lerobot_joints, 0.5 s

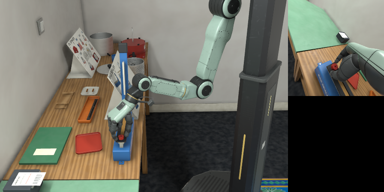R joints -63 11 103 3 -75 -5, 327 523 116, 2 4 -100, 38 92 4, 19, tips 19 29 148, 20 83 150, 8 52 90, -14 49 80. Torso joints 691. Base. Camera -492 1414 941, 54 -71 -46, -81 -59 -4
{"j1.pos": -62.7, "j2.pos": 11.2, "j3.pos": 103.3, "j4.pos": 2.8, "j5.pos": -75.1, "j6.pos": -5.1, "grip.pos": 17, "thumb_x.pos": 19.4, "thumb_y.pos": 29.3, "thumb_z.pos": 148.4, "index_x.pos": 19.9, "index_y.pos": 83.3, "index_z.pos": 149.9, "middle_x.pos": 7.5, "middle_y.pos": 51.9, "middle_z.pos": 89.6, "ring_x.pos": -13.7, "ring_y.pos": 48.7, "ring_z.pos": 79.9, "t1.pos": 691.3, "forward.pos": 0.0, "left.pos": 0.0, "turn_left.pos": 0.0}

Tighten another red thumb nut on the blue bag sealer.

{"j1.pos": -62.4, "j2.pos": 11.3, "j3.pos": 103.0, "j4.pos": 3.3, "j5.pos": -74.9, "j6.pos": -5.9, "grip.pos": 10, "thumb_x.pos": 19.6, "thumb_y.pos": 35.4, "thumb_z.pos": 148.4, "index_x.pos": 20.9, "index_y.pos": 76.3, "index_z.pos": 149.9, "middle_x.pos": 7.4, "middle_y.pos": 52.1, "middle_z.pos": 89.9, "ring_x.pos": -13.7, "ring_y.pos": 48.7, "ring_z.pos": 80.0, "t1.pos": 691.2, "forward.pos": 0.0, "left.pos": 0.0, "turn_left.pos": 0.0}
